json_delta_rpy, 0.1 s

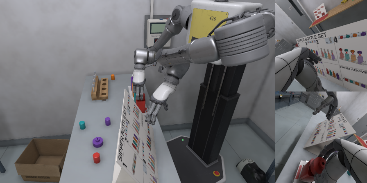R 430 -113 148, -1 0 -100, 59 81 0, 45, tips 14 20 134, 26 81 135, 7 81 135, -11 43 69. L 485 141 208, 0 0 -100, -94 -34 0, 104, tips 9 10 133, 25 -112 135, 6 -113 135, -11 -113 131. Base. Camera 858 657 696, -40 -76 -51, -89 47 1

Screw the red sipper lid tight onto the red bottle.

{"right": {"position": {"x": 0.5, "y": 0.5, "z": -0.8}, "rotation": {"roll": -0.1, "pitch": -0.4, "yaw": -9.5}, "grip": 0.29, "index": {"index_x": -0.1, "index_y": -1.1, "index_z": 0.7}, "ring": {"ring_x": 0.0, "ring_y": 0.1, "ring_z": -2.2}}}
